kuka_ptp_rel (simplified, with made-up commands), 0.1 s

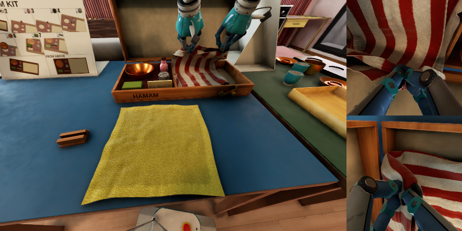R joints 84 24 -79 47 -100 59 72, 684 -113 119, 39 11 -91, -81 51 -29, 3, tips 0 -10 119, -3 0 124, 0 6 123, -11 0 116. L joints 88 16 -84 52 -108 58 -150, 652 17 121, 47 -9 -88, -74 50 -45, 2, tips 0 3 123, 4 0 127, 0 -12 119, -10 0 116. Torso joints 419. Base. Head 8 45. Camera 158 11 253, 70 10 -71, 14 -99 0

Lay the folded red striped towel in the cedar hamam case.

R: PTP_REL {A1 -0.50, A2 -1.26, A3 -0.08, A4 -2.11, A5 1.97, A6 3.68, A7 -1.79}
R: GRIP(0.0)
L: PTP_REL {A1 -0.70, A2 -1.46, A3 0.35, A4 -1.57, A5 2.45, A6 2.40, A7 -1.57}
L: GRIP(0.0)
